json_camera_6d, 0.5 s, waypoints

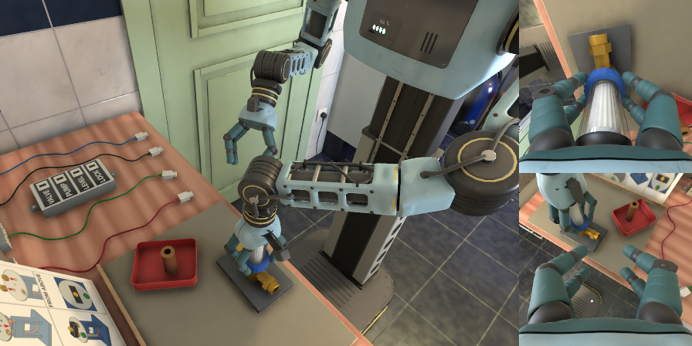R -29 -25 754, -27 96 -1, -95 -26 19, 46, tips 18 -31 131, 19 31 131, -19 31 131, -19 -31 131. L -9 174 703, -6 73 69, -86 31 -41, 44, tips 19 29 130, 19 -31 131, -19 -31 131, -19 29 130. Base. Camera 688, 7 -73 -68
{"right": {"position": [-0.029, -0.025, 0.754], "rotation": [-0.181, -0.059, -0.982, -0.947, -0.259, 0.190], "gripper": 0.046, "thumb": [0.018, -0.031, 0.131], "index": [0.019, 0.031, 0.131], "middle": [-0.019, 0.031, 0.131], "ring": [-0.019, -0.031, 0.131]}, "left": {"position": [-0.009, 0.174, 0.703], "rotation": [0.513, 0.613, -0.601, -0.856, 0.313, -0.411], "gripper": 0.044, "thumb": [0.019, 0.029, 0.130], "index": [0.019, -0.031, 0.131], "middle": [-0.019, -0.031, 0.131], "ring": [-0.019, 0.029, 0.130]}, "base": [0.000, 0.000, 0.000]}

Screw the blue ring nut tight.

{"right": {"position": [-0.029, -0.025, 0.754], "rotation": [-0.181, -0.059, -0.982, -0.947, -0.258, 0.191], "gripper": 0.046, "thumb": [0.018, -0.031, 0.131], "index": [0.019, 0.031, 0.131], "middle": [-0.019, 0.031, 0.131], "ring": [-0.019, -0.031, 0.131]}, "left": {"position": [-0.007, 0.158, 0.687], "rotation": [0.517, 0.612, -0.599, -0.854, 0.316, -0.414], "gripper": 0.081, "thumb": [0.018, 0.049, 0.131], "index": [0.019, -0.049, 0.131], "middle": [-0.019, -0.049, 0.131], "ring": [-0.019, 0.049, 0.131]}, "base": [0.000, 0.000, 0.000]}
